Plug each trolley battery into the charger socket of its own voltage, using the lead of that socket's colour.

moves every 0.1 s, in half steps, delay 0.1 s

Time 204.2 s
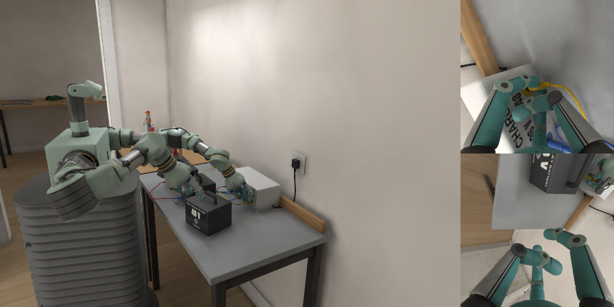C518 R472618485553582521576443531031t500528602i518511647m482511646e408582412 L521661563553584496431541441018t500472602i511504641m489503640e435600610

L512500515
hold
hold
hold
hold
L508498512
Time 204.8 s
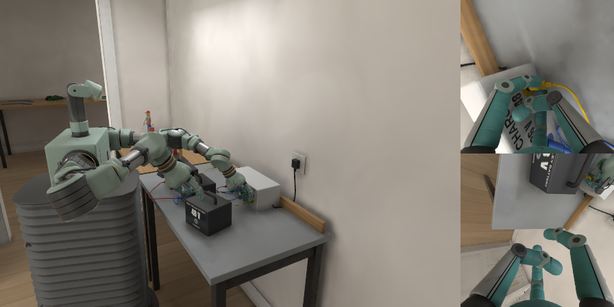C518 R472618485553582521576443531031t500528602i518511647m482511646e408582412 L521661564553585496430541441019t500472602i511506640m489504640e435600609

L511496513
L514496514
L514496514
L514496514
hold
hold
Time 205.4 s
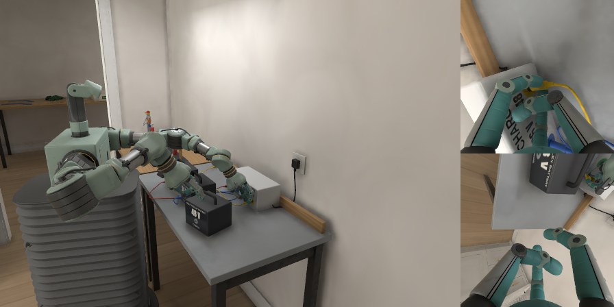C518 R472618485553582521576443531031t500528602i518511647m482511646e408582412 L522661564553585496430541441019t500472602i510507639m489505640e435601609

Lt500500499
Lt500502493
Lt500503496
L509494514t500502494
L509492514t500499501
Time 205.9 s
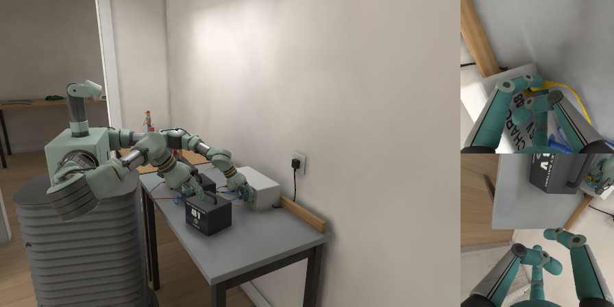C518 R472618485553582521576443531031t500528602i518511647m482511646e408582412 L522661564553585496430541441018t500474597i510508639m488505640e435601608

L511490513
L512488515
hold
L511488513
hold
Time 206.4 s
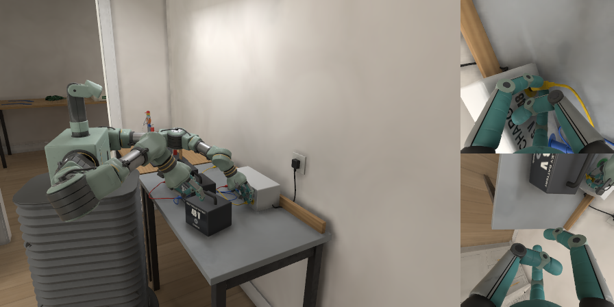C518 R472618485553582521576443531031t500528602i518511647m482511646e408582412 L522661564553585496430541441019t500473598i510508639m488506640e435600608

Lt500498505
Lt500498500
Lt500499495
Lt500501493
Lt500502493
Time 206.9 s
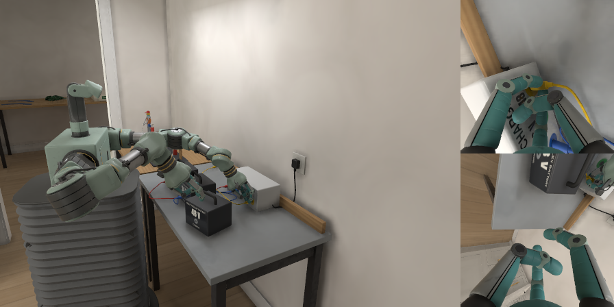C518 R472618485553582521576443531031t500528602i518511647m482511646e408582412 L523661564554584496431542441018t500473598i510507640m488505640e435600608

L507492514t500501497
L505492513
L501494510
L496494508
L492496503
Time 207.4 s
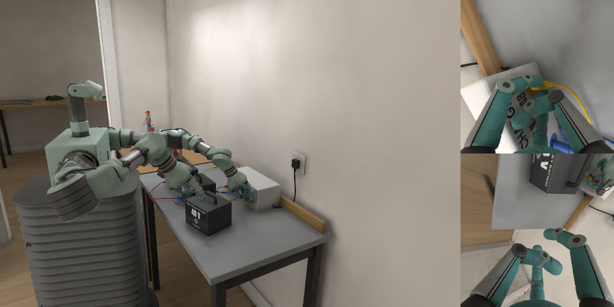C518 R473618485553582521576443531031t500528602i518511647m482511646e408582412 L523661564553585496430541441018t500474593i510507640m488505640e435600608

L487496500
R496496501 L484496497
L484496497
L488496496
hold
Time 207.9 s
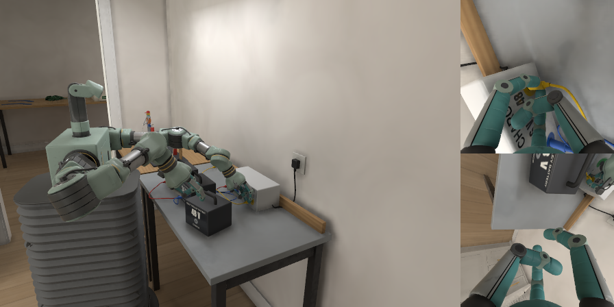C518 R473618485553582521576443531031t500528602i518511647m482511646e408582412 L521661564554584497431541441016t500474593i511502642m489500642e435599610

hold
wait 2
Lt500497510i497497497m505498496
Li511494498m489494498
Li512494498m489494498
Lt500500502i512496497m488495497
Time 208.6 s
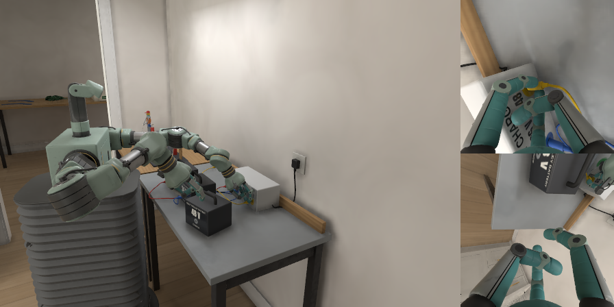C518 R473618485553582521576443531031t500528602i518511647m482511646e408582411 L521661563554584497431542441019t500472600i512499641m488497641e435599610

L497498503i508494504m492494503
Li500495506m500496505
Li495496505m505499505
Li495498503m505500504
Li496499502
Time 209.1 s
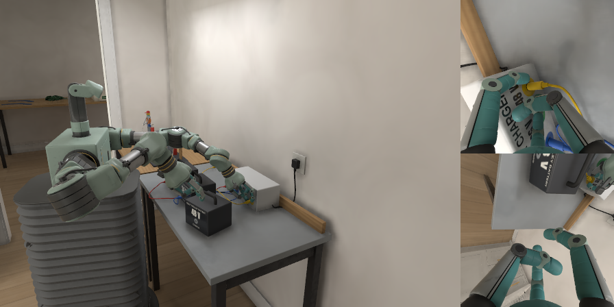C518 R473618485553582521576443531031t500528602i518511647m482511646e408582411 L521661563554584497431542441035t500472602i522491645m478489644e435599610

hold
Lm501500501
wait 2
L489478506
L482458510e496480518
L469434521e494462536
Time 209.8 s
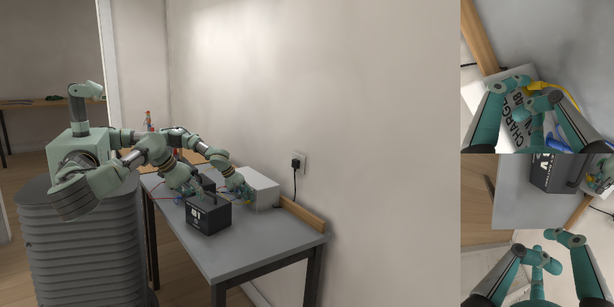C518 R473618485553582521576443531031t500528602i518511647m482511646e408582411 L520660563554584497431542441031t500472602i518490647m481490647e435599610

L458418532501498502500e486446550
L443404548503496503500e479430562
L427400564506492504500
L417406582508490506500
L414416598509490507500
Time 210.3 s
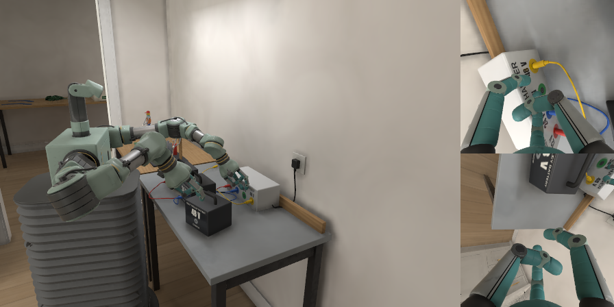C518 R473618485553582521576443531031t500528602i518511647m482511646e408582411 L512646569553585498432542440031t500472602i518490647m481490647e432588621

L415438615509488507500
L420458628509488507500
L426476638509488507500
L431484643509490507500
L432488645511490507500
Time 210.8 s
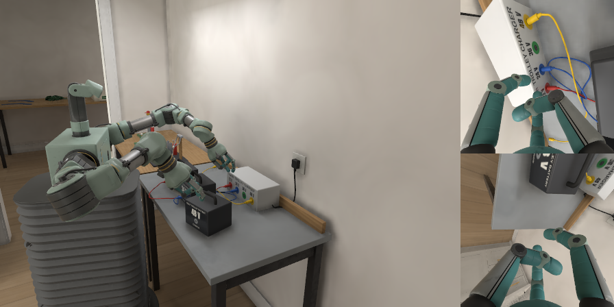C518 R472618485553582521576443531031t500528602i518511647m482511646e408582411 L497634591550587507434543438031t500472602i518490647m482490647e421575640

L434492644511490507500
L434494644511490507500
L437498645509488507500
L442502648508488506500
L447508650508488506500
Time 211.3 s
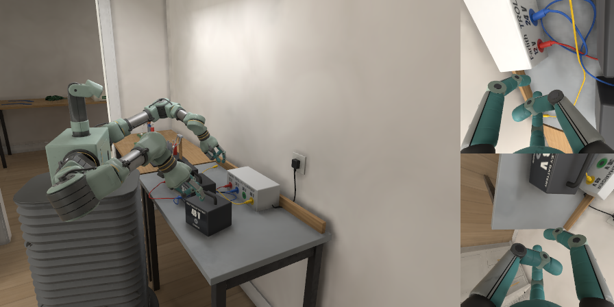C518 R472618485553582521576443531031t500528602i518511647m482511646e408582411 L485633619545588516437544436031t500472602i518490647m481490647e407572657

L453516650509490507500
L457522651509490507500
L466528652511490507500
L471534652511488507500
L478542650510488505500
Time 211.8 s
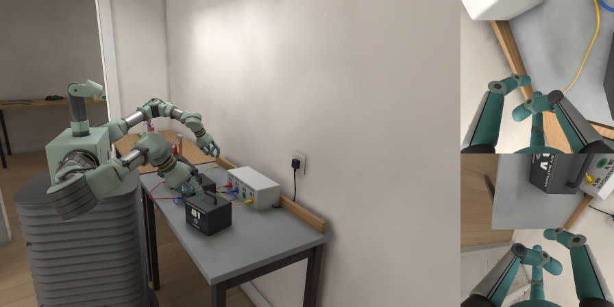C518 R472618485553582521576443531031t500528602i518511647m482511646e408582411 L476636648540588524439545435031t500472602i518490647m481490647e393574670

L482548648510488505500
L484550648510490505500
L486554647510490505500
L491564637508490506500
L496574620508492506500
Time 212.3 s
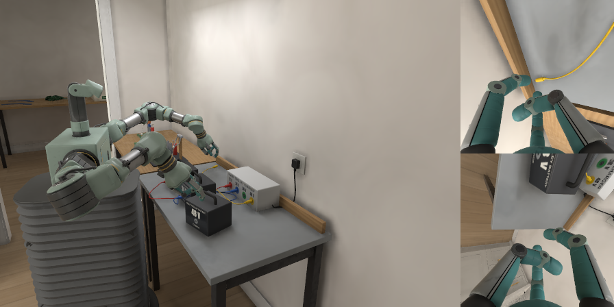C518 R472618485553582521576443531031t500528602i518511647m482511646e408582411 L473646677535588533443547433031t500472602i518490647m481490647e386581677

L501574589
L504566554
L503544527502498499500
hold
hold
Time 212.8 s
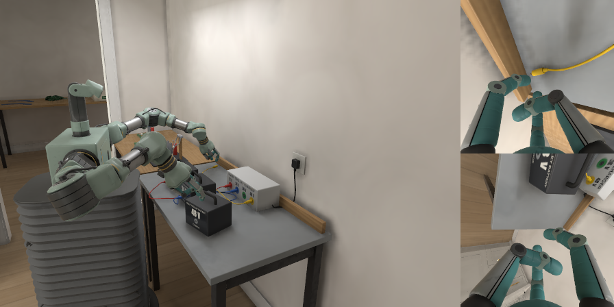C518 R473618485553582521576443531031t500528602i518511647m482511646e408582411 L473659694531588537444548433031t500472602i518490647m481490647e387589678

hold
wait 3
L499498498
hold
hold
hold
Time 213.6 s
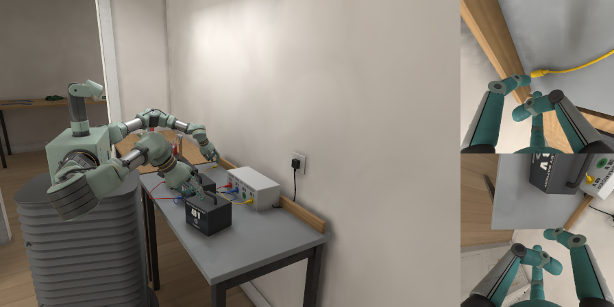C518 R472618485553582521576443531031t500528602i518511647m482511646e408582411 L474660694531588537444548433031t500472602i518490647m481490647e387590678

hold
L501510497
L503522497
L503534497
L501536497
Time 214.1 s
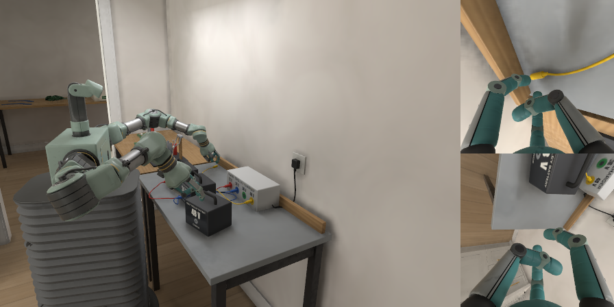C518 R472618485553582521576443531031t500528602i518511647m482511646e408582411 L474662694531588537444548433031t500472602i518490647m481490647e388591677

L501536497
L499530498
L497522499
L497510499
hold
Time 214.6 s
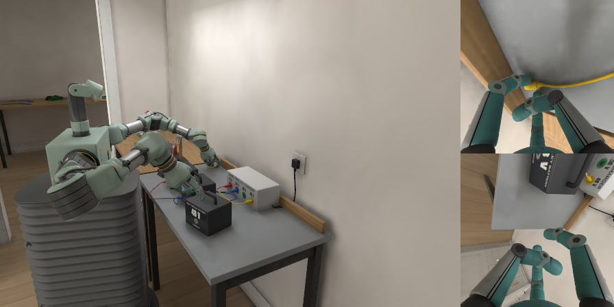C518 R472618485553582521576443531031t500528602i518511647m482511646e408582411 L475669694531588537444548433031t500472602i518490647m481490647e389594677

hold
hold
hold
Li492504500m508504500
Li478513487m523512487
Li477513486m523513486
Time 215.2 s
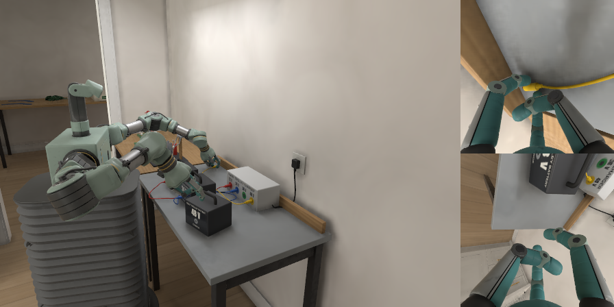C518 R472618485553582521576443531031t500528602i518511647m482511646e408582411 L475669694531588537444548433029t500472602i517490647m483490647e389594677

Li477512484m523513484
Li475507483m524508483
Li474503483m526504483
Li474501484
hold
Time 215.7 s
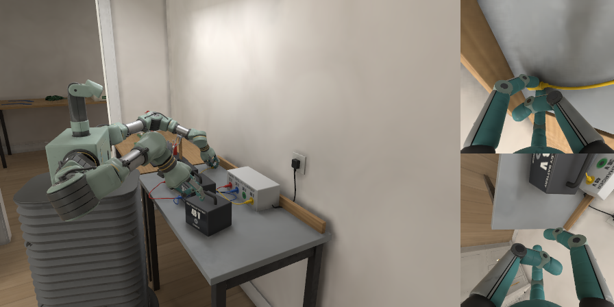C518 R472618485553582521576443531031t500528602i518511647m482511646e408582411 L475669694531587537444549433018t500472602i511501642m489500643e389594677

hold
L498482501
L497462499
L496436499503498497500
L493414498507498495500
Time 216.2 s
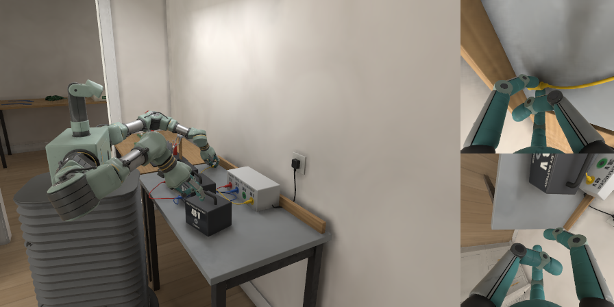C518 R473618485553582521576443531031t500528602i518511647m482511646e408582411 L475666694531588537444548433018t500472602i511501642m489500643e389594677

L489398500510496492500
L487386498514496491500
L485380499515494488500
L484376497515494488500
L485376495515494488500
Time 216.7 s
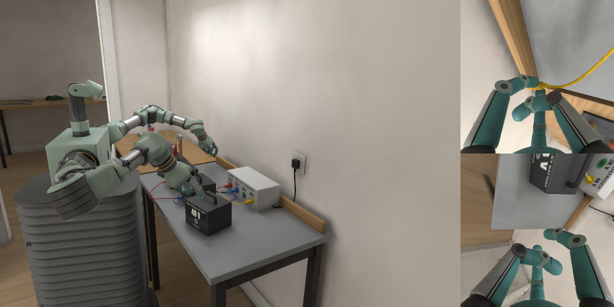C518 R472618485553582521576443531031t500528602i518511647m482511646e408582411 L473647694535583544449556435018t500472602i511501642m489500643e384585678

L487374492515496488500
L487374488517496488500
L490372482517496488500
L491368474517496488500
L494362466519498487500
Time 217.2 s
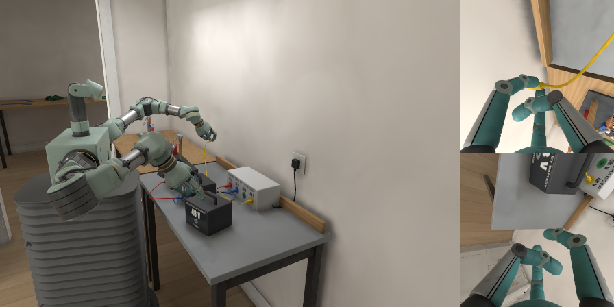C518 R472618485553582521576443531031t500528602i518511647m482511646e408582411 L471623692540574553456567440018t500472602i511501642m489500643e379574678

L496358457519500487500
L498356452519500487500
L499358443518500485500
L502362438518500485500
L503366431518502485500
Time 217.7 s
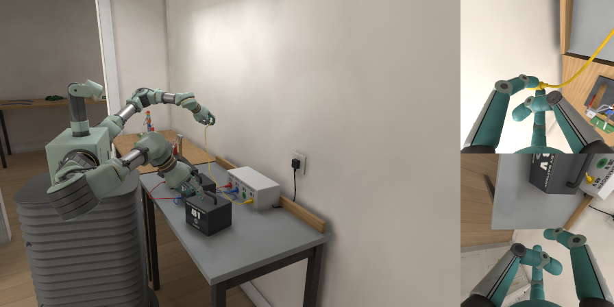C518 R472618485553582521576443531031t500528602i518511647m482511646e408582411 L471596684546564562462577449018t500472602i511501642m489500643e378561673

L505370424519504487500
L506374415517508488500
L508380408515510488500
L510386401515514488500
L512390396515514488500
